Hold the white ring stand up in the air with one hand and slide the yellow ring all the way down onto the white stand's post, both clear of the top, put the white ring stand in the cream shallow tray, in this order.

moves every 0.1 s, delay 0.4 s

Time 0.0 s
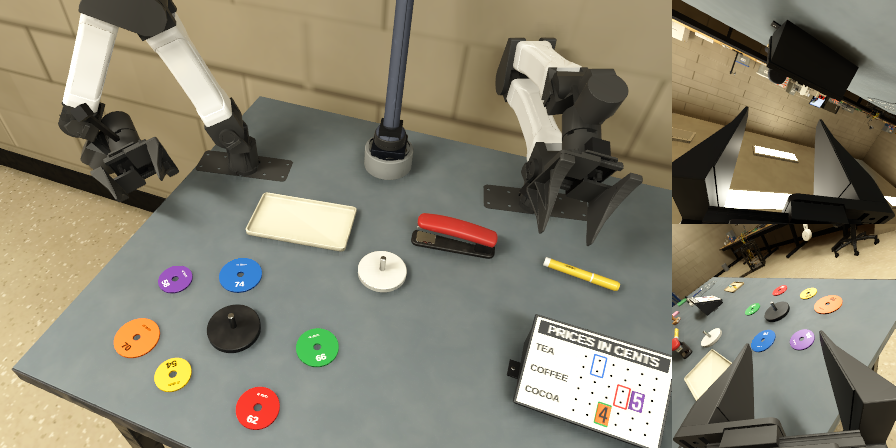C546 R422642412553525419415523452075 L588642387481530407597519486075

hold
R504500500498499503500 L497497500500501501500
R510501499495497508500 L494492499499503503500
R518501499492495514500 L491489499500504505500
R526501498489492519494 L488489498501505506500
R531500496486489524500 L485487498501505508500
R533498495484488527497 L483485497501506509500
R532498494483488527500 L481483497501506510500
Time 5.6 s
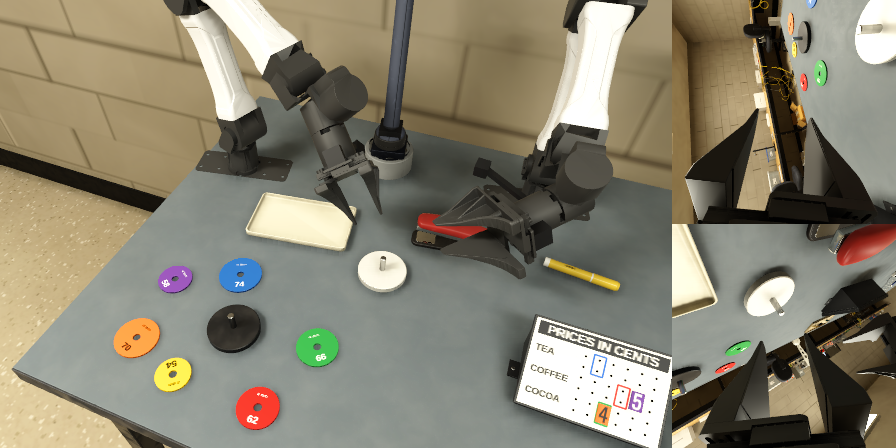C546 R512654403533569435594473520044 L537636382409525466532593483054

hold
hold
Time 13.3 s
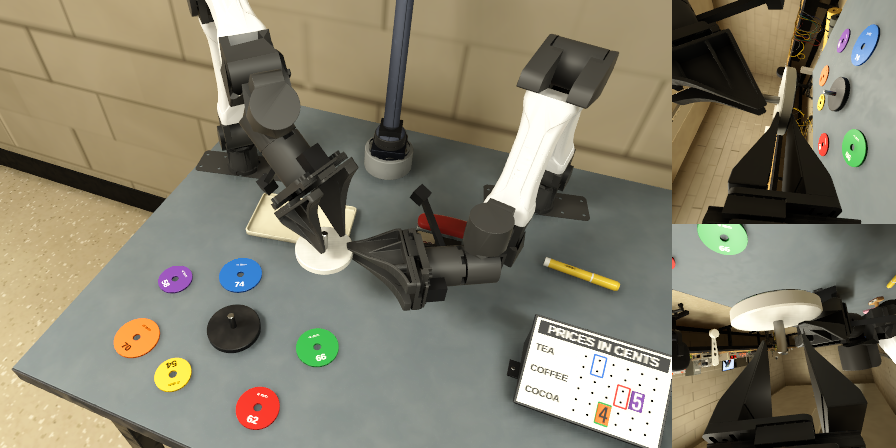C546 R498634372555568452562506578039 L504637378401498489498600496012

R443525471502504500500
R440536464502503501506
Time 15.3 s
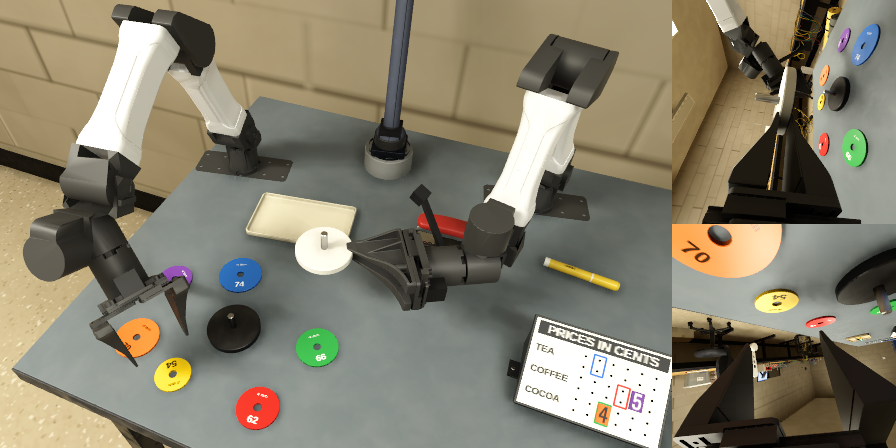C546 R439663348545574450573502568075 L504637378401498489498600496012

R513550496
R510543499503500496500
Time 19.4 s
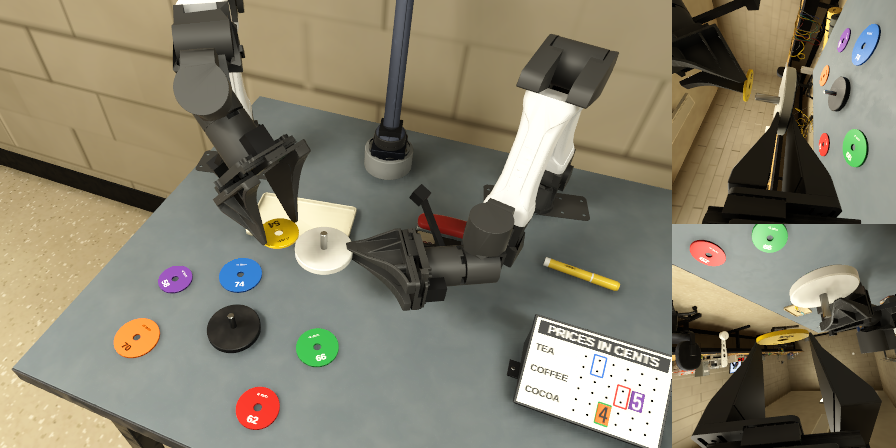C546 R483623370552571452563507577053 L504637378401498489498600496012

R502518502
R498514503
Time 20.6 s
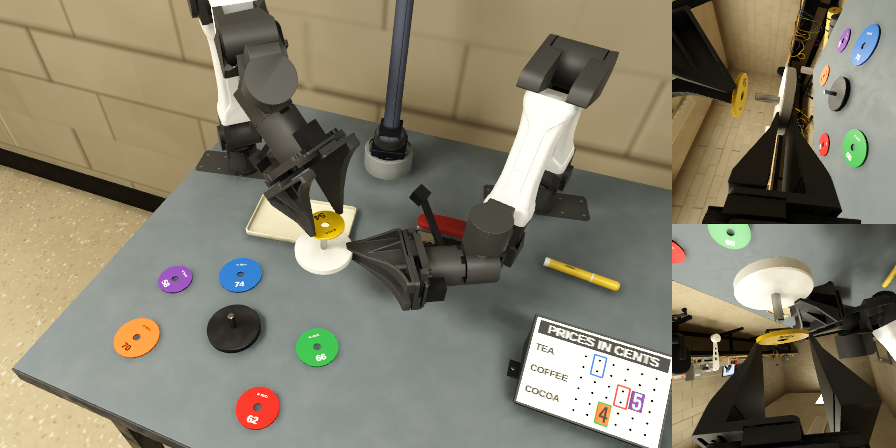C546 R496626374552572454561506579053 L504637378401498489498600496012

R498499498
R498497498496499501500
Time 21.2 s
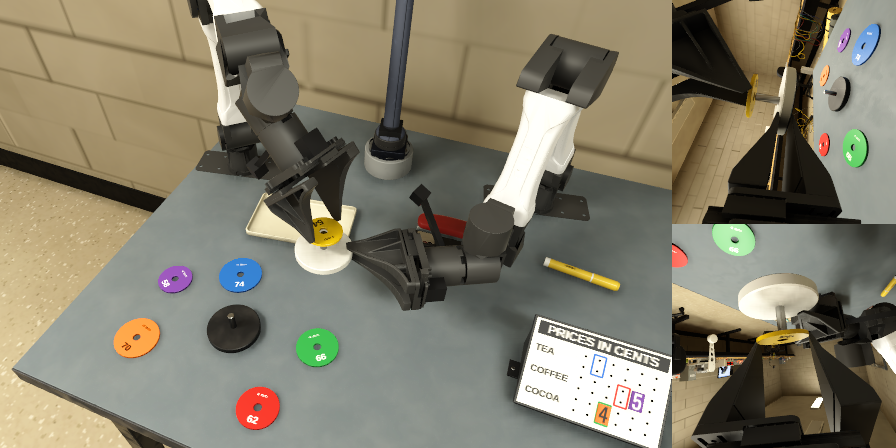C546 R496629374552573455558508581053 L504637378401498489498600496012

R500501501500504498500
R500503502
R500502501
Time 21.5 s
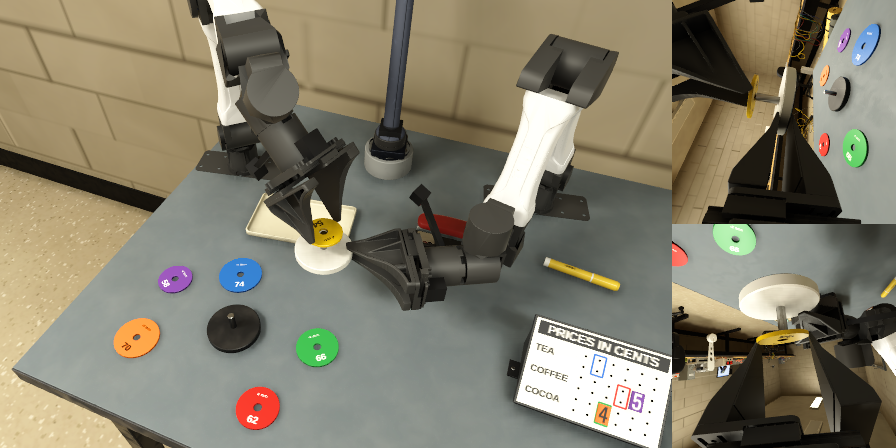C546 R495629374552573455558509581053 L504637378401498489498600496012

R500501500
hold
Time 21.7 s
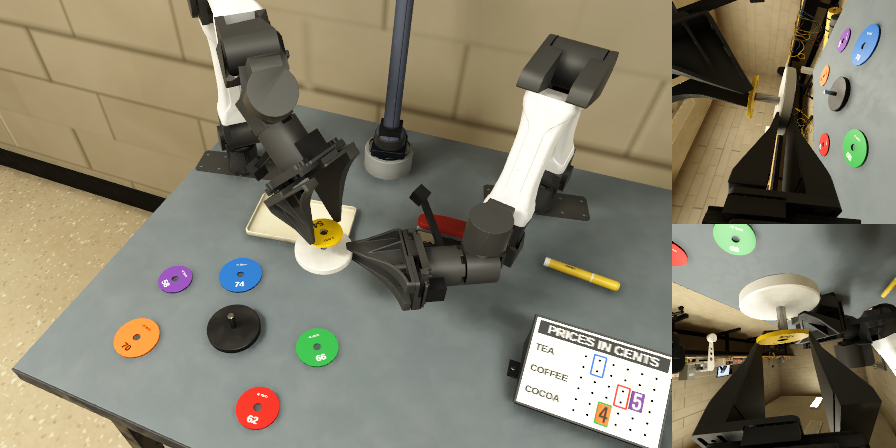C546 R496630374552573455559508581053 L504637378401498489498600496012

R500497499498502499500
hold
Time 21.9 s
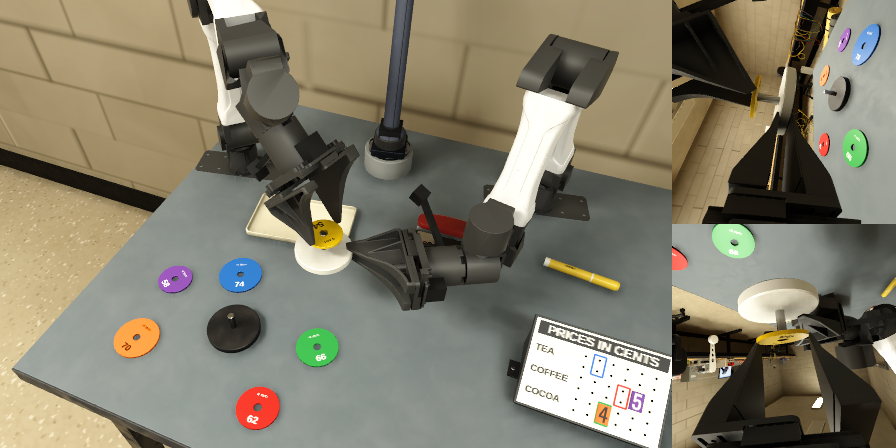C546 R496631374552573455560507580053 L504637378401498489498600496012

R499497500
R499498500
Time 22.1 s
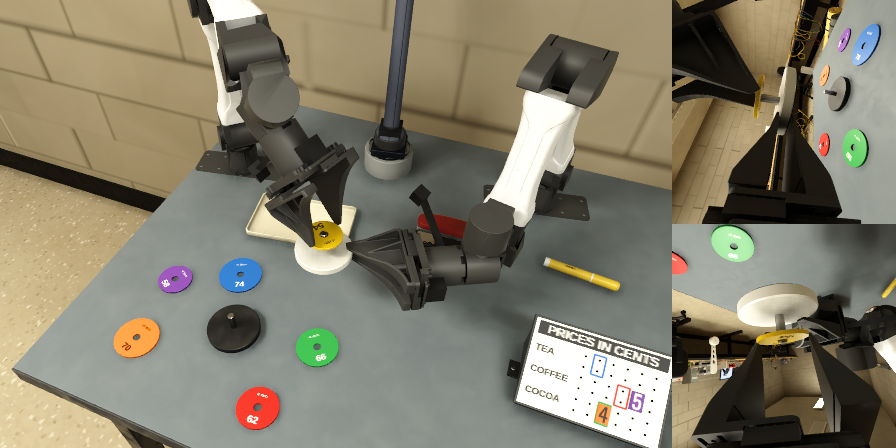C546 R496631375551573455560506580053 L504637378401498489498600496012

R501502499498501498500
R503508498497500497500
R503515498498500497500
R502520499499500497500
R501520501500500498500
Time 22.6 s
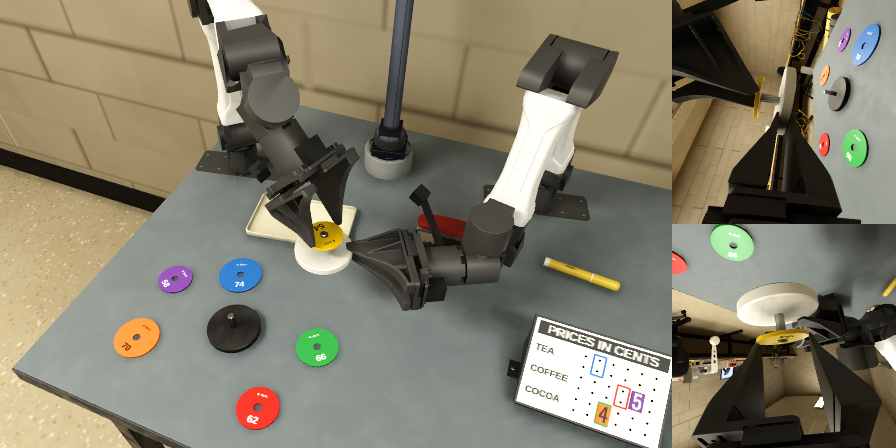C546 R496631374552573455560506580053 L504637378401498489498600496012

R501519502501500498500
R501514503502500498500
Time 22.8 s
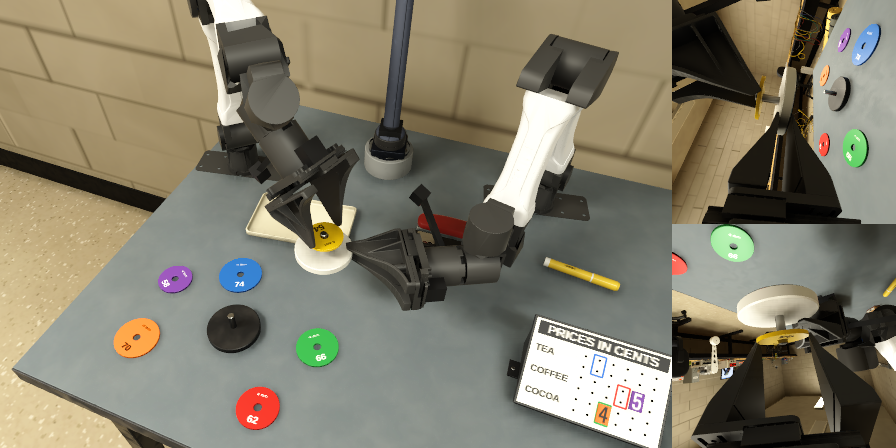C546 R496633374552573455560506579053 L504637378401498489498600496012

hold
hold
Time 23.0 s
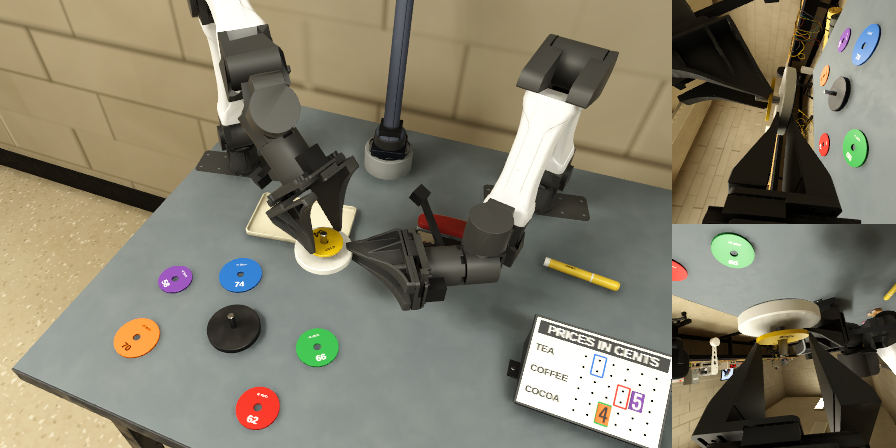C546 R496636374551573455560506579053 L504637378401498489498600496012

hold
R501508505503500499510
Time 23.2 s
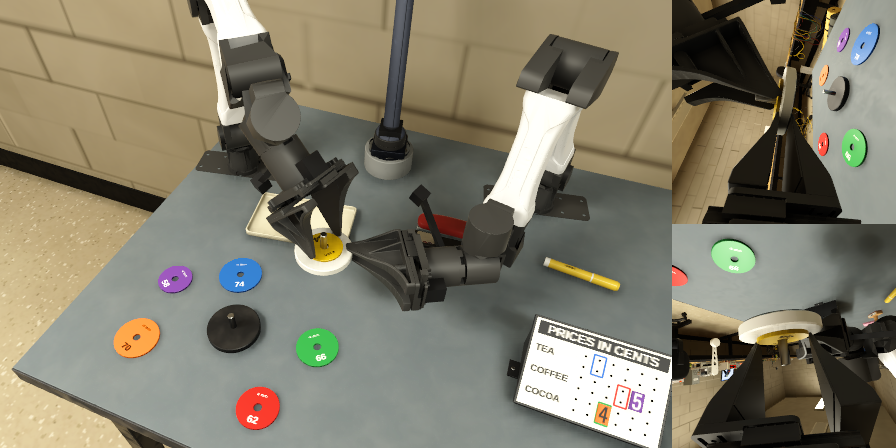C546 R496638374551573455561506579053 L504638378401499489499600496012

R501507504503500499509
R501502502504501501500
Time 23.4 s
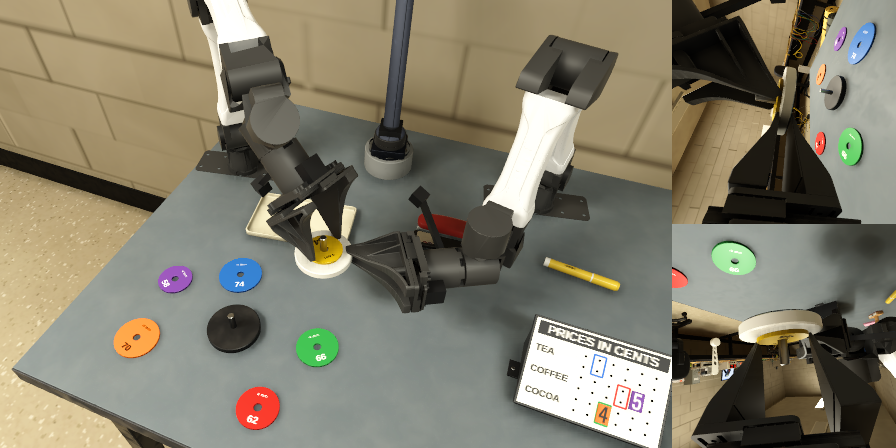C546 R495639374552573455561506579053 L504639378401500489500600497012

R501497499504502502500
R502494496
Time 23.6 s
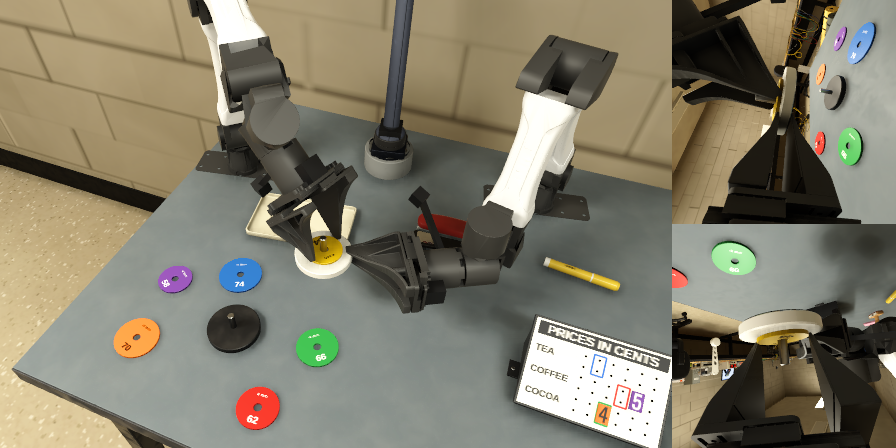C546 R495639374552573455561506579053 L504639378401500489500600497012

R503491493503503502500
hold
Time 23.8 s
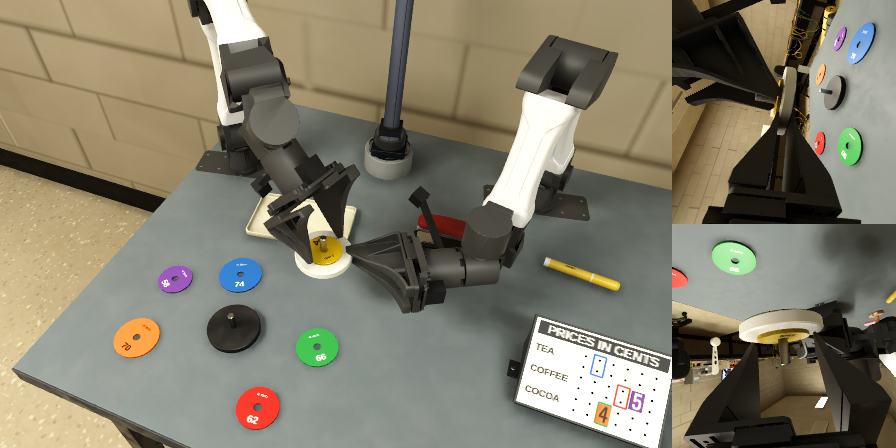C546 R496639374552573455561506579062 L504639378401500489500600497012

R503495496501502502500
hold
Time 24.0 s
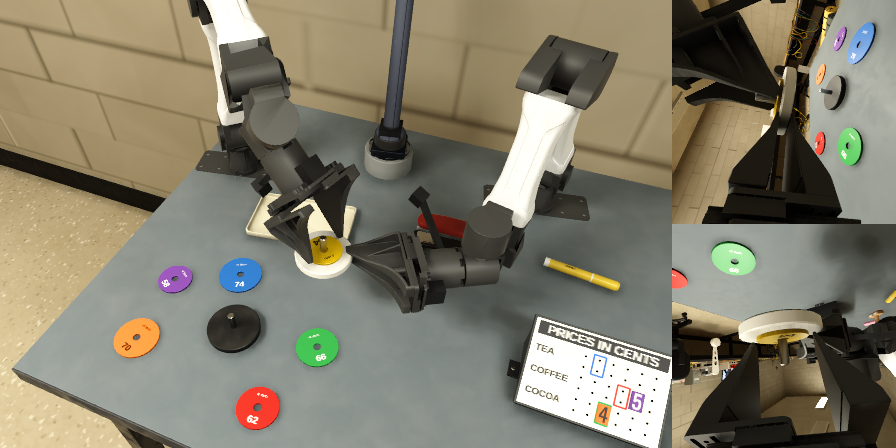C546 R496639374552573456561505579062 L504639378401500489500600497012

hold
R501502499502501502460
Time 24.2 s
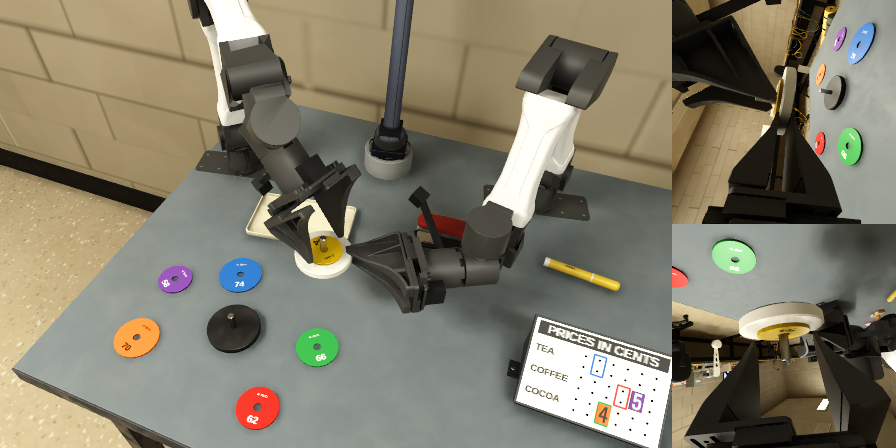C546 R496637373551574455561505579062 L504639378401500489500600497012

R501501499502501501460
R501501498502501501460
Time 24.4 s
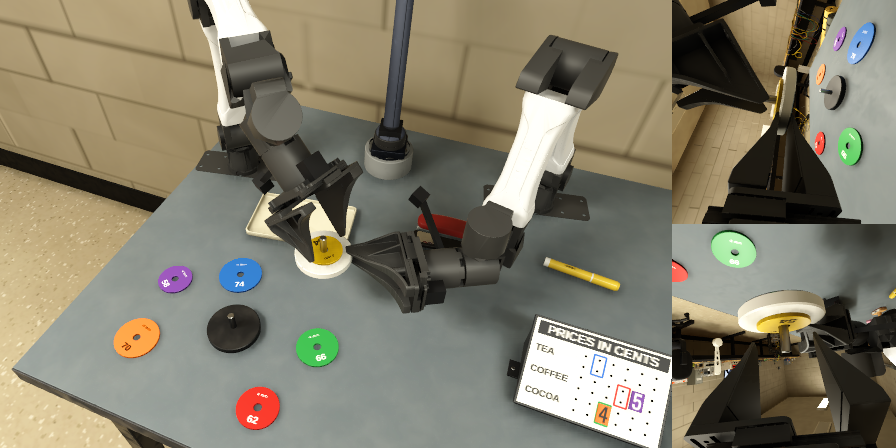C546 R496636372551573455562506579062 L504639378401500489500600497012

R501500498501501501473
hold
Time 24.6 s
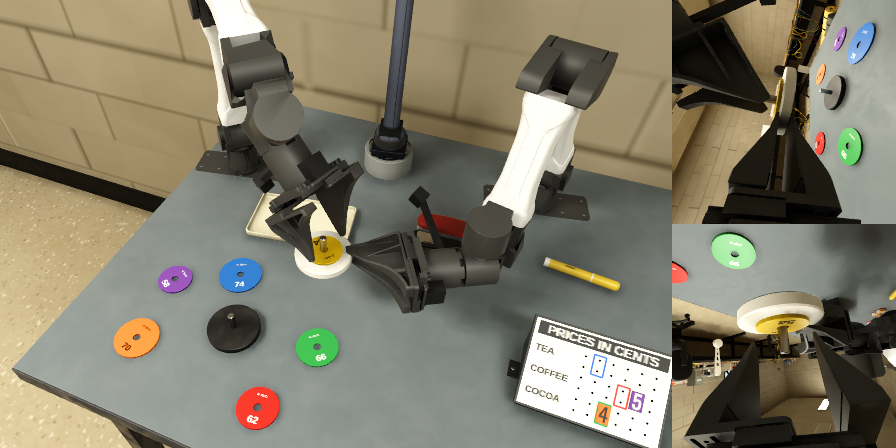C546 R496636373550574455562506579050 L504639378401500489500600497012

R500500498501501501500
hold
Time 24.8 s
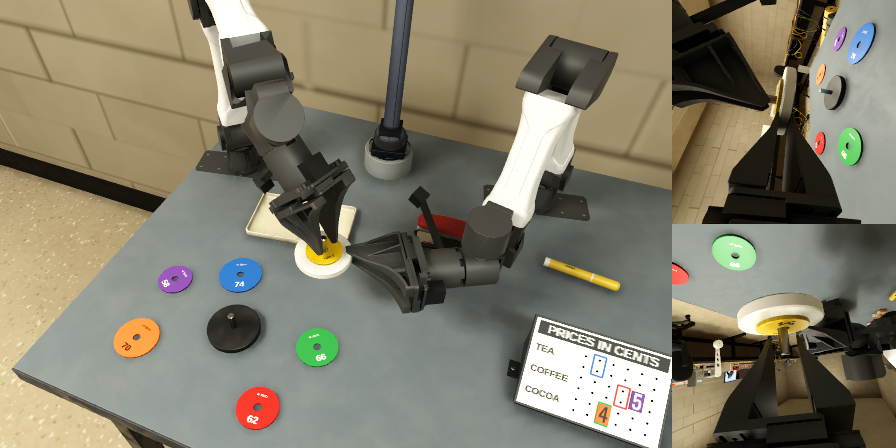C546 R496636373550574456562505578020 L504639378401500489500600497012

hold
R503491493497501499500 L496474498492500508500
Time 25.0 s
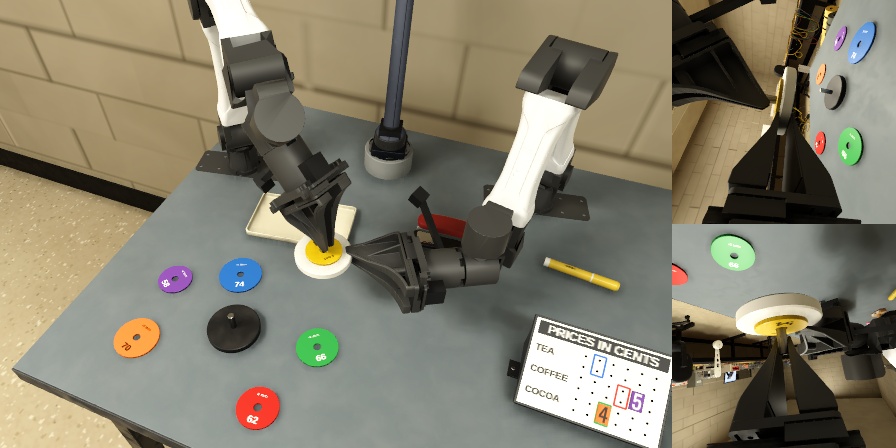C546 R497636373550574456562505578009 L504639378401500489500600497012

R506483488494500498500 L496483499495500505500
R508476485491500496500 L497491499497500503500
R509470483489500495500 L498497500499500502526
R509470483488499495500 L498498500499501501500
R508471486489498496500 L500498501499501501522
R501473496489495495500 L510499505500502500500
R493476510490492495500 L522498509501503500503
R489482529490488495500 L535496512502503499500
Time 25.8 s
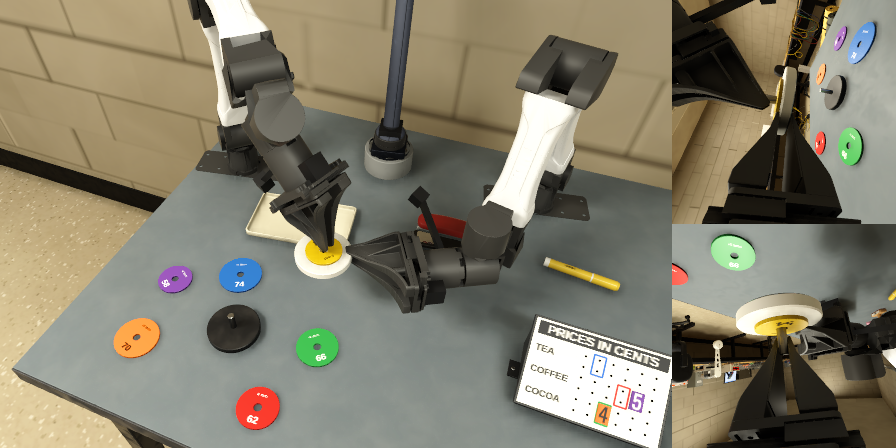C546 R497636373550574456562505578009 L504638378401499489500600497030

R488487549490483495500 L545492513504503499500
R493493562490480494500 L545483508502501500500
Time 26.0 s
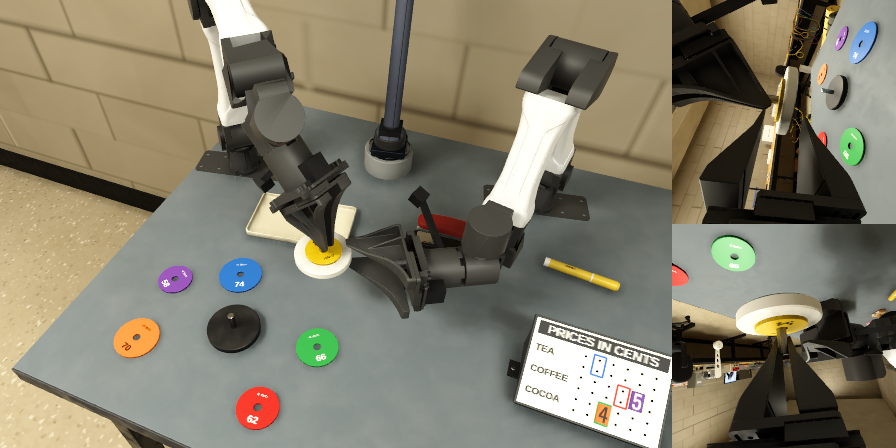C546 R497636373550574456562505578009 L504638378401499489500600497040

R504497567489476494500 L536478505500501501500
R510502569490476493500 L525483505
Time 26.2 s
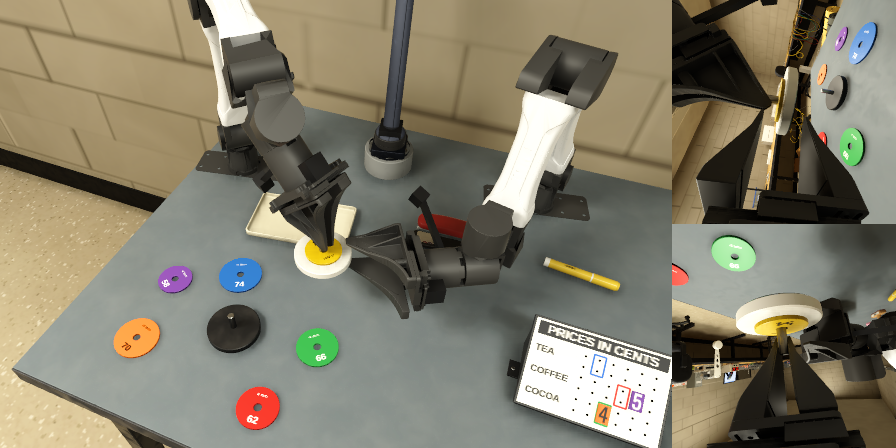C546 R496637373551574456561505579009 L505639378401500489500600498043

R513507569492476494500
R514513568491475494500 L508498506503502499500
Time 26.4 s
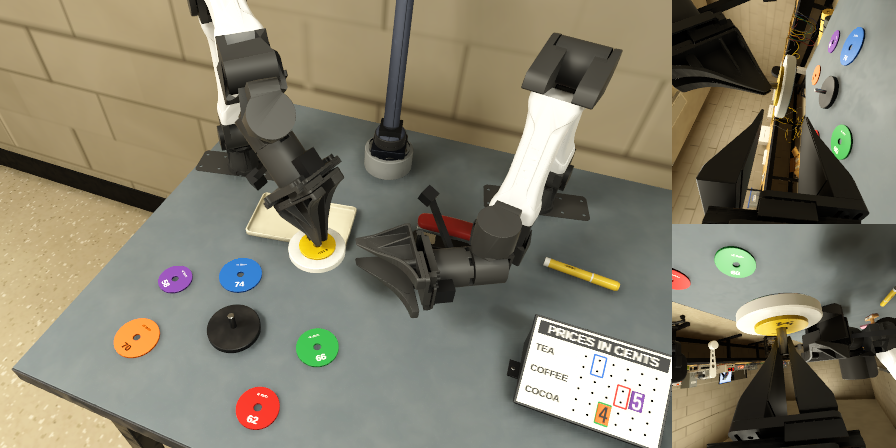C546 R492638381552574458557506582009 L511639379401501489501600499043

R513519564490474493500
R507524550490478493500 L504501504
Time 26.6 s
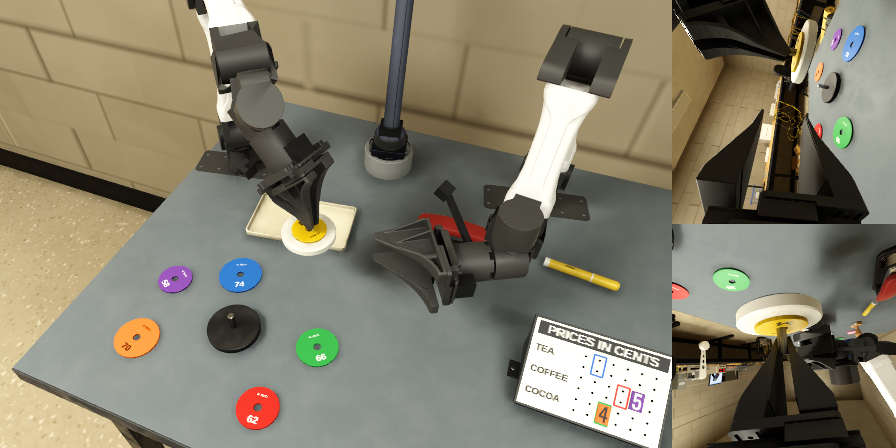C546 R490640388555574461552506585009 L515636379401500488500600498043

R502525535
R501518518
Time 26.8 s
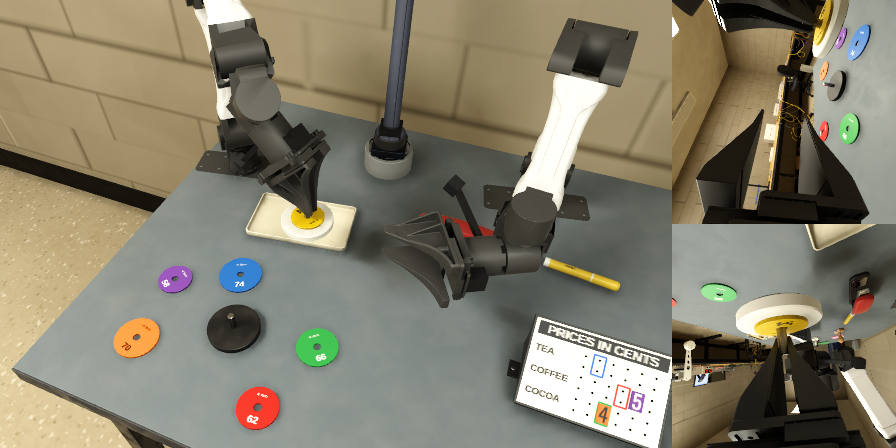C546 R490643398558574466545506589009 L518634379401499488500600496043

R503506503491492493500
R507494492
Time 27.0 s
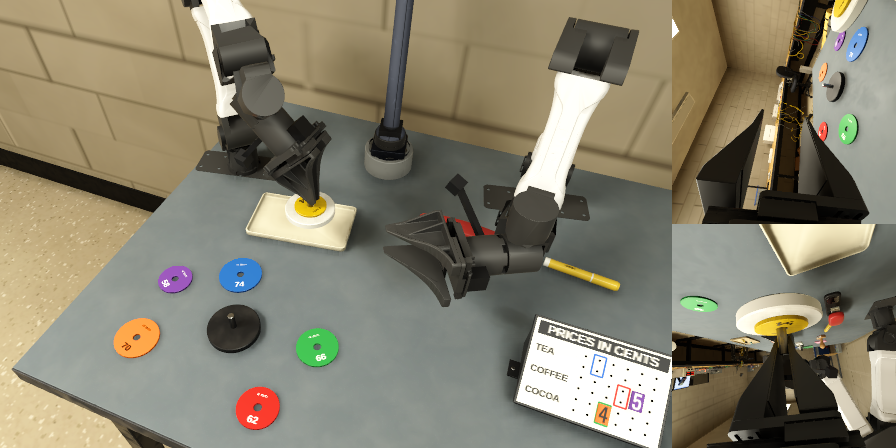C546 R491648411562573473534506594009 L518634379401500489500600497043

hold
R512482484
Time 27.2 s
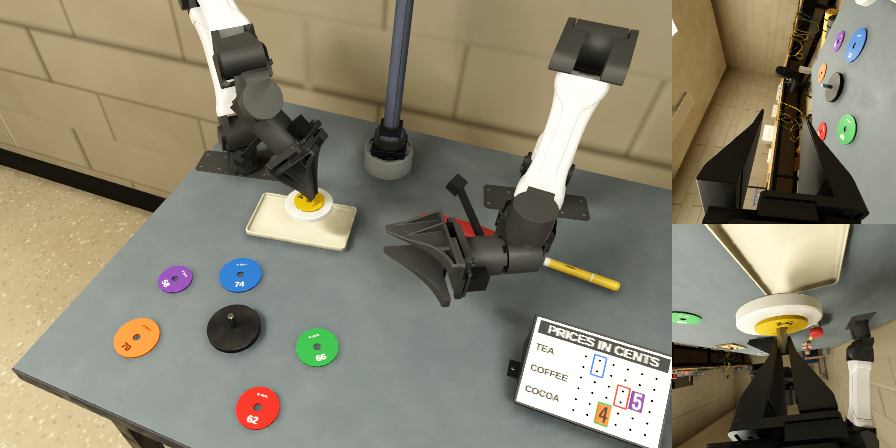C546 R489655419563574478529505596009 L518634380401500489500600497043

hold
R511485487
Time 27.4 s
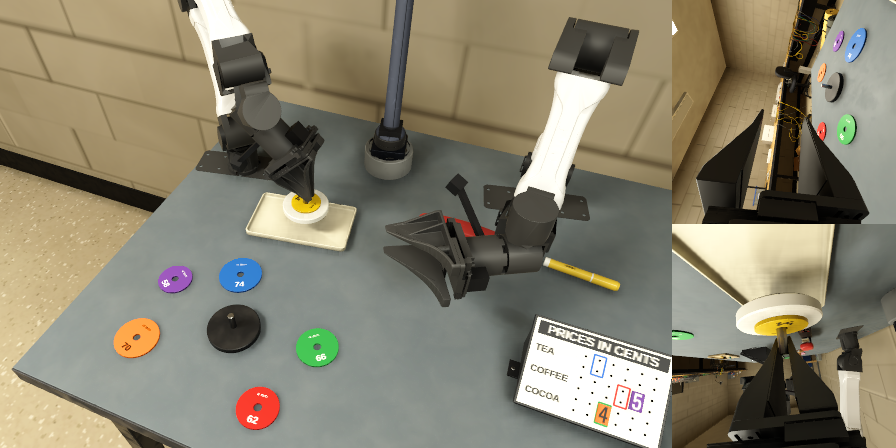C546 R488659422563575480527503596009 L518634380401500489500600497043

R509493486490497492500
R508502485489497493500
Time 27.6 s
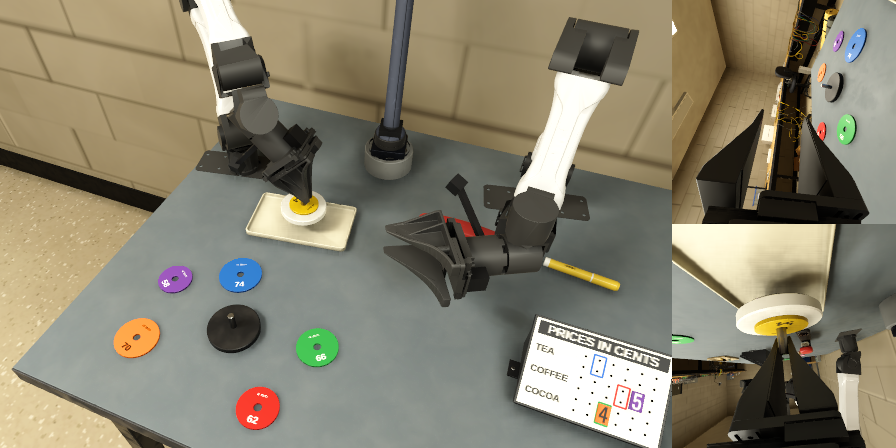C546 R487659421564575480526504597009 L518634380401500489500600497043

R506511488491497493500
R506515491493497494500
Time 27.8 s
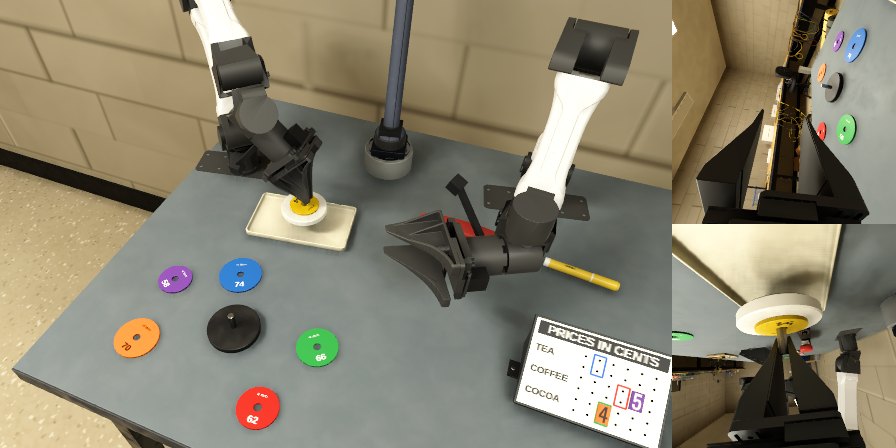C546 R487659421564574480525505597009 L518634380401500489500600497043

R504514494495497495500
R503511496497498497500
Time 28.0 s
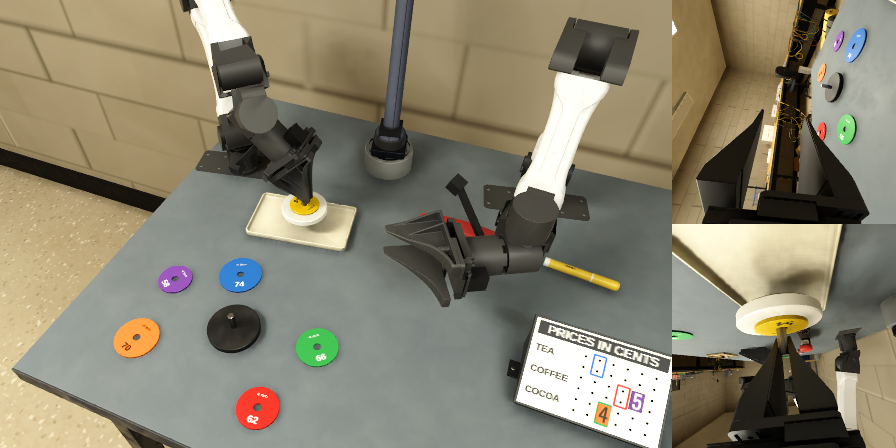C546 R487659421564574479525505597009 L518634380401500489500600497043

R502509498499498497500
R501508500500499498500
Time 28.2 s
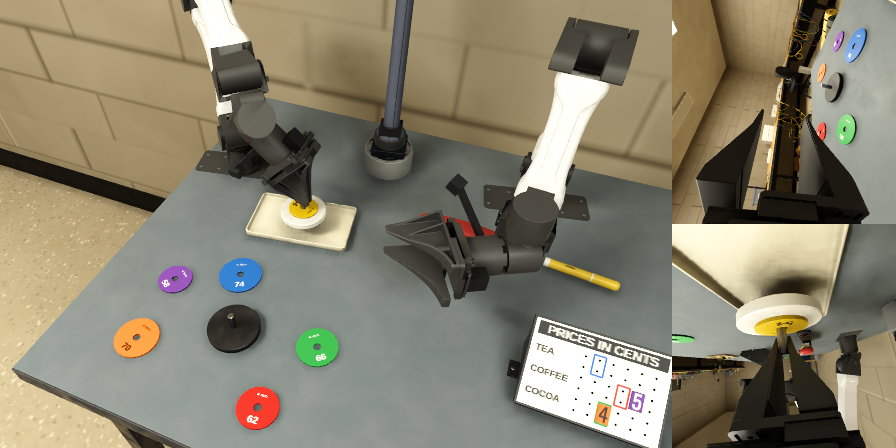C546 R487662421564574479526505597009 L518634380401500489500600497043

R500509502500499499500
R499508502
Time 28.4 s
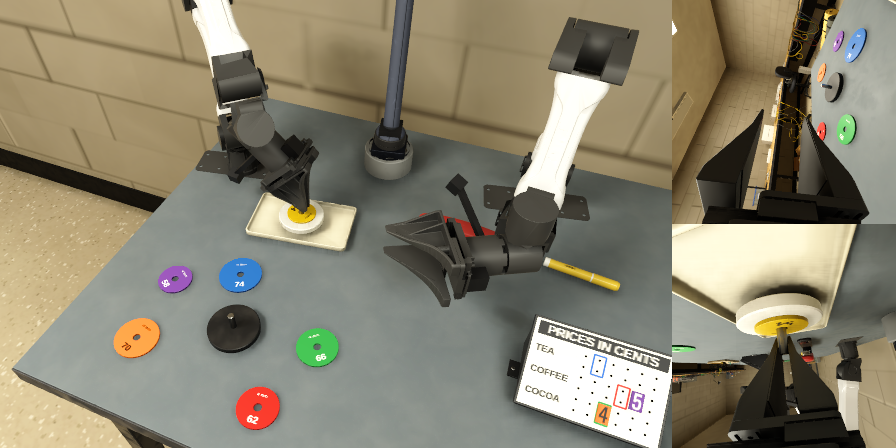C546 R485666423563575480526504597009 L518634380401500489500600497043

R499508502500499500500
hold
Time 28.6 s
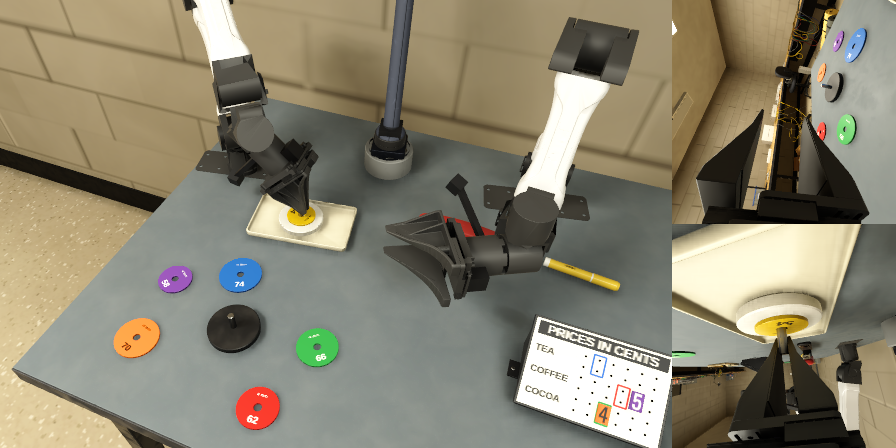C546 R485668423564575481526503597009 L518634380401500489500600497043

R499508502500499500527
R499508504501499500500
